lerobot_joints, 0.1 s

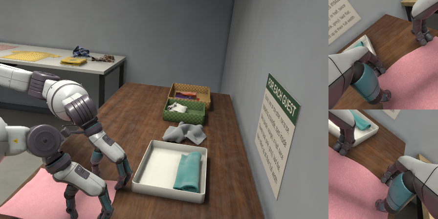R joints 128 41 -100 78 70 -54 43, 962 -244 823, -2 0 -100, 100 4 -2, 51, tips 21 23 153, 30 94 155, 6 94 154. L joints 113 14 -75 68 49 -72 49, 965 -64 822, -3 0 -100, -100 9 3, 51, tips 21 -23 153, 30 -95 154, 6 -95 155. Torso joints 291. Base. Camera 1218 -923 1402, -10 94 -33, 99 14 9
{"right_j1.pos": 127.9, "right_j2.pos": 41.3, "right_j3.pos": -100.1, "right_j4.pos": 78.1, "right_j5.pos": 69.6, "right_j6.pos": -53.9, "right_j7.pos": 43.4, "right_grip.pos": 43, "right_thumb_x.pos": 21.2, "right_thumb_y.pos": 23.0, "right_thumb_z.pos": 152.6, "right_index_x.pos": 30.0, "right_index_y.pos": 94.5, "right_index_z.pos": 154.6, "right_middle_x.pos": 6.1, "right_middle_y.pos": 94.4, "right_middle_z.pos": 154.4, "left_j1.pos": 113.4, "left_j2.pos": 14.0, "left_j3.pos": -75.2, "left_j4.pos": 68.3, "left_j5.pos": 48.7, "left_j6.pos": -72.0, "left_j7.pos": 49.4, "left_grip.pos": 43, "left_thumb_x.pos": 21.1, "left_thumb_y.pos": -23.0, "left_thumb_z.pos": 152.7, "left_index_x.pos": 30.0, "left_index_y.pos": -94.5, "left_index_z.pos": 154.4, "left_middle_x.pos": 5.9, "left_middle_y.pos": -94.8, "left_middle_z.pos": 154.5, "t1.pos": 291.5, "forward.pos": 0.0, "left.pos": 0.0, "turn_left.pos": 0.0}

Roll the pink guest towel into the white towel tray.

{"right_j1.pos": 127.8, "right_j2.pos": 41.0, "right_j3.pos": -100.1, "right_j4.pos": 77.6, "right_j5.pos": 70.2, "right_j6.pos": -54.1, "right_j7.pos": 42.6, "right_grip.pos": 44, "right_thumb_x.pos": 21.2, "right_thumb_y.pos": 21.5, "right_thumb_z.pos": 152.6, "right_index_x.pos": 30.0, "right_index_y.pos": 93.8, "right_index_z.pos": 154.6, "right_middle_x.pos": 5.1, "right_middle_y.pos": 95.4, "right_middle_z.pos": 154.4, "left_j1.pos": 113.4, "left_j2.pos": 14.0, "left_j3.pos": -75.2, "left_j4.pos": 68.2, "left_j5.pos": 48.6, "left_j6.pos": -71.9, "left_j7.pos": 49.5, "left_grip.pos": 44, "left_thumb_x.pos": 21.0, "left_thumb_y.pos": -22.3, "left_thumb_z.pos": 152.9, "left_index_x.pos": 30.0, "left_index_y.pos": -94.2, "left_index_z.pos": 154.4, "left_middle_x.pos": 6.0, "left_middle_y.pos": -94.9, "left_middle_z.pos": 154.5, "t1.pos": 291.3, "forward.pos": 0.1, "left.pos": 0.1, "turn_left.pos": 0.0}
